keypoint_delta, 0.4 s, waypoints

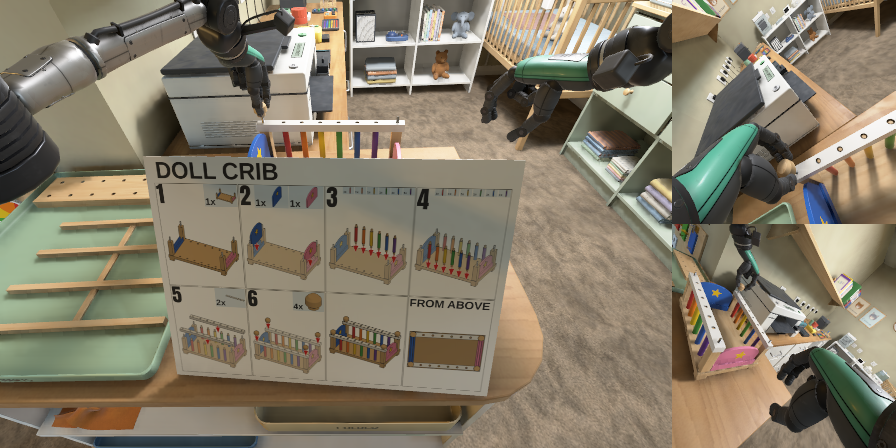R 264 258 475, -17 96 24, -54 -29 79, 34, tips 15 22 124, 24 71 125, 6 71 125, -10 40 66, -21 39 60. L -168 283 635, -1 100 2, -1 2 -100, 20, tips 15 -29 124, 23 -63 125, 7 -66 125, -10 -43 56, -22 -41 51. Base. Head 11 34. Camera 455, -3 71 70, 100 4 0

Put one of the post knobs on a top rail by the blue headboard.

R501499500495499503500502496t500500500i500500500r500499500l500500500 L499507500500500516500501487t500489497i500502498m500509496r500500500l500500500 B500500500
